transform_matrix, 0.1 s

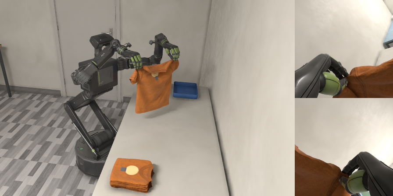R 553 -92 1234, 54 3 -84, 84 4 54, 0, tips 16 45 122, 16 59 126, 4 55 125, -12 52 122, -27 53 109. L 620 196 1234, 54 -14 -83, -80 22 -55, 0, tips 13 -46 121, 21 -58 125, 4 -56 125, -13 -51 122, -27 -53 109. Base. Camera 1580 -1229 1827, -56 68 -47, 75 66 4
right matrix: -0.049 0.838 0.543 0.553 0.999 0.039 0.029 -0.092 0.003 0.544 -0.839 1.234; gripper: 0.000; thumb: 0.016 0.045 0.122; index: 0.016 0.059 0.126; middle: 0.004 0.055 0.125; ring: -0.012 0.052 0.122; little: -0.027 0.053 0.109
left matrix: -0.261 -0.803 0.536 0.620 -0.965 0.218 -0.144 0.196 -0.001 -0.555 -0.832 1.234; gripper: 0.000; thumb: 0.013 -0.046 0.121; index: 0.021 -0.058 0.125; middle: 0.004 -0.056 0.125; ring: -0.013 -0.051 0.122; little: -0.027 -0.053 0.109
base: 0.000 0.000 0.000

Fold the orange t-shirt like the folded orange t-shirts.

right matrix: -0.014 0.849 0.529 0.525 1.000 0.011 0.009 -0.067 0.001 0.529 -0.849 1.231; thumb: 0.020 0.073 0.106; index: 0.020 0.038 0.117; middle: 0.005 0.047 0.121
left matrix: -0.311 -0.796 0.519 0.620 -0.950 0.259 -0.172 0.216 0.003 -0.547 -0.837 1.230; thumb: 0.020 -0.071 0.107; index: 0.020 -0.037 0.116; middle: 0.005 -0.047 0.120; ring: -0.013 -0.052 0.122
